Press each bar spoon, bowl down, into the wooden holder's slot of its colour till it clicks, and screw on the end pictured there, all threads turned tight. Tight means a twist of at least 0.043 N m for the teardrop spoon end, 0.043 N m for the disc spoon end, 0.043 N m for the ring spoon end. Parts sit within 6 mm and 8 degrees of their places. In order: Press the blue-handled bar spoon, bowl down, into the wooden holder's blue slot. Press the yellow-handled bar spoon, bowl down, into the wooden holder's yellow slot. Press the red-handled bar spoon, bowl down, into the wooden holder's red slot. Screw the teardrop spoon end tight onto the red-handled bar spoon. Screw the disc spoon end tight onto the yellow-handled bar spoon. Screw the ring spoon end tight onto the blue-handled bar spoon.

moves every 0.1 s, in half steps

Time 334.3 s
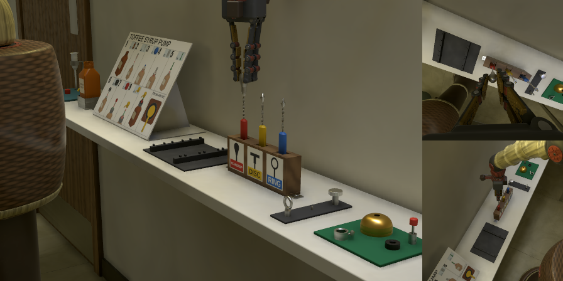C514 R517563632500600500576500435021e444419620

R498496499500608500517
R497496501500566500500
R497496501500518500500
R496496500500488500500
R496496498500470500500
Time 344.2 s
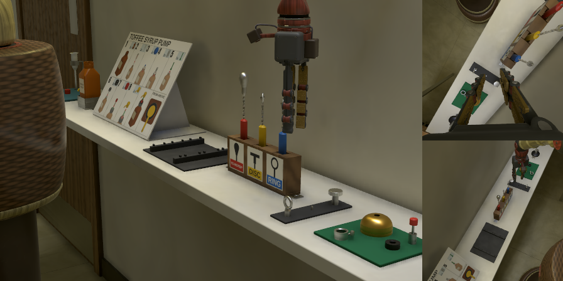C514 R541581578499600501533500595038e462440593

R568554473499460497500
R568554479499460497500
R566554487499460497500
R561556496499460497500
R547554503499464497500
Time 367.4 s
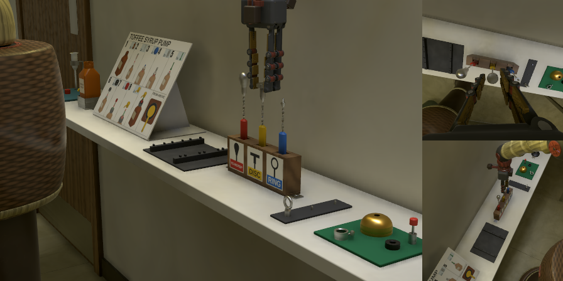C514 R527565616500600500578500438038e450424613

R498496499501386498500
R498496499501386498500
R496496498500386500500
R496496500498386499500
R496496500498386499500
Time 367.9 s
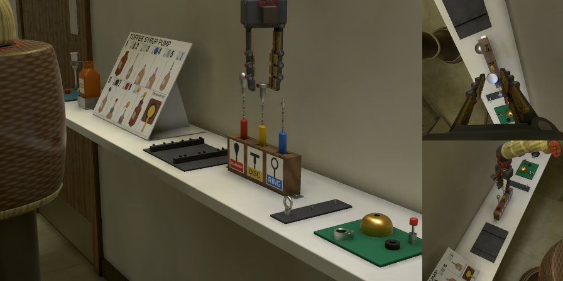C514 R528565616500600500594500535038e450424613

R496496500500386500500
R496496498500386500500
R498496499500386500500
R497496501500386500500
R497496501500386500500
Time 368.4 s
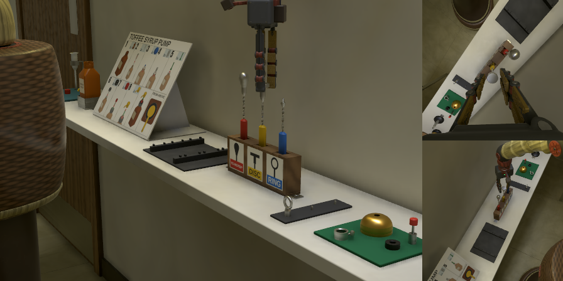C514 R528565616500600500518500598038e450424612

R496496498498386499500
R496496498498386499500
R496496500500386500500
R497496501500386500500
R498496499500386500500
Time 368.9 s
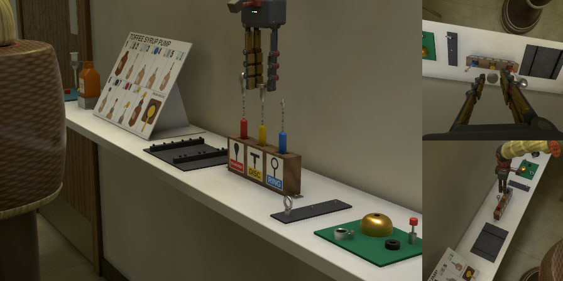C514 R527565616500600500425500566038e450424613

R497496501500384500500
R496496500500386500500
R496496500501386498500
R496496498501386498500
R498496499498386499462
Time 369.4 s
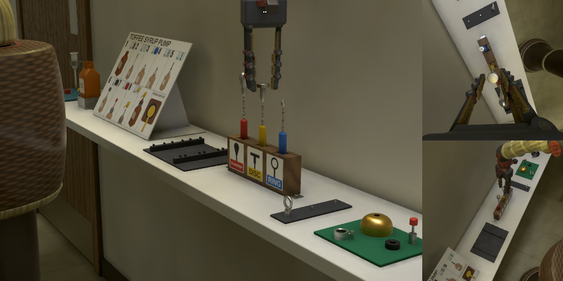C514 R527565616500600500405500469038e450424612

R498496499498386499500
R497498501500394500500
R496496500500432500500
R496496500500472500500
hold
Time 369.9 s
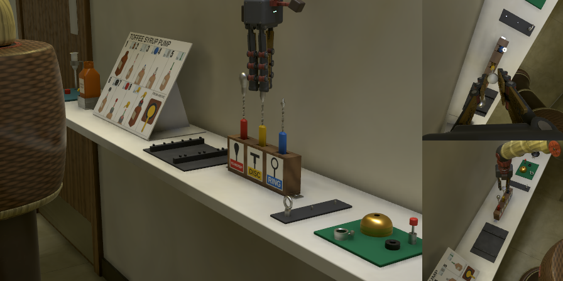C514 R527565616500600500449499414026e450424613

hold
hold
hold
R497496501500548500500
R496496500500594500500
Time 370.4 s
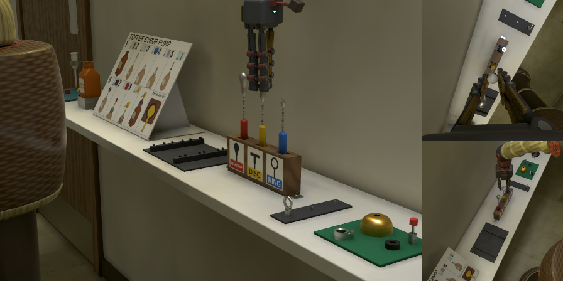C514 R527565616500600500439500421025e450424613

R496496500500614500500
R497496501500614500500
R497496501500614500500
R497498501500614500500
R497498501501616498500
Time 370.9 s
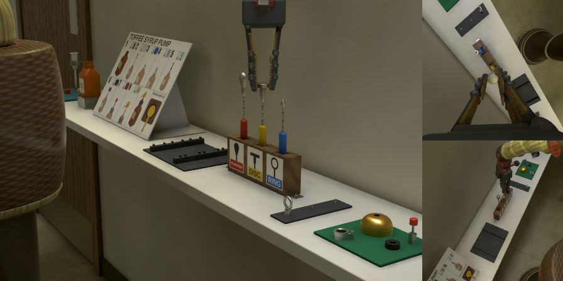C514 R527565615500600499401500511025e450424613

R497498501501616498500
R497498501502614501500
R497498501502614501500
R497498501501616498500
R497498501501616498500
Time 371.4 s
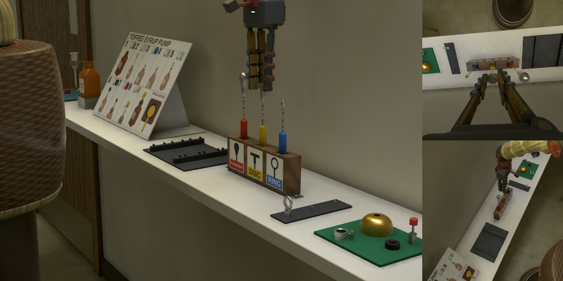C514 R527565615500600499459500591025e450424613

R497498501501614498500
R498498499503614499500
R498498499501616498500
R498496499500616500500
R497496501501616498500
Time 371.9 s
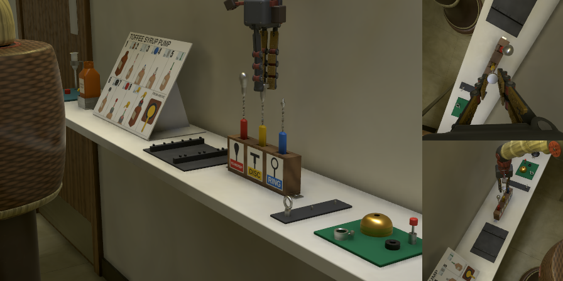C514 R527566616500600499558501581025e450424613

R498496499501614498500
R498496499501614498500
R498496499501616498500
R497496501501616498500
R498496499501608498500
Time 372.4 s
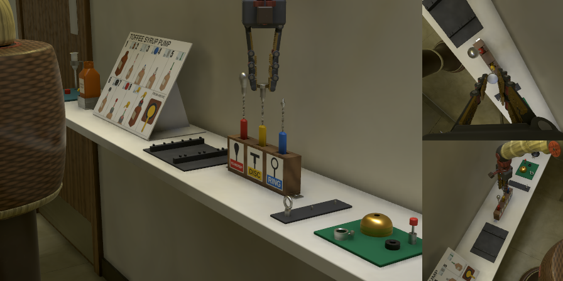C514 R527566616500600500600500491025e450424613

R498496499501568498500
R497496501500528500500
R497496501500508500500
hold
hold
R498494499
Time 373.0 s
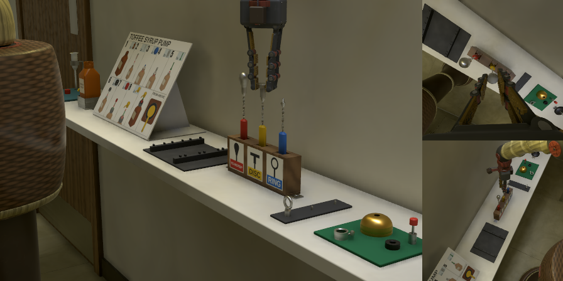C514 R527565616500600500593500462025e450424613

R498492499
hold
hold
hold
R498490499500502500513
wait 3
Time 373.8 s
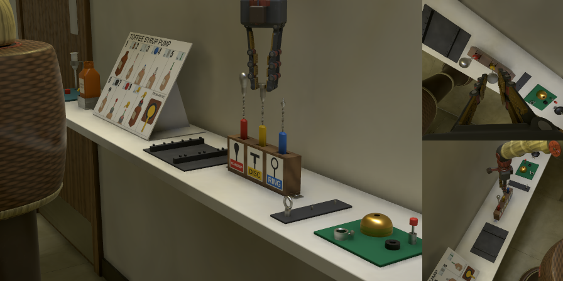C514 R528565616500600500593500462029e449424613

R496496500
hold
hold
hold
hold
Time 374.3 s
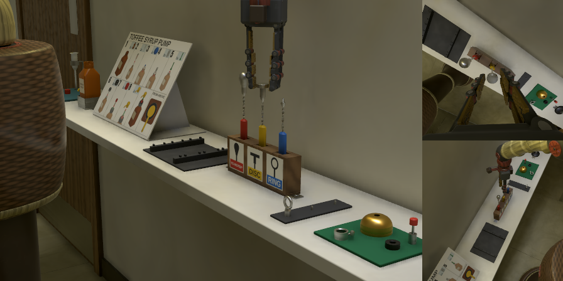C514 R528565616500600500592500461038e450424613

hold
hold
R496464498500498500486
R496436494500494500500
R498428469501484498500
R495450437500474500500
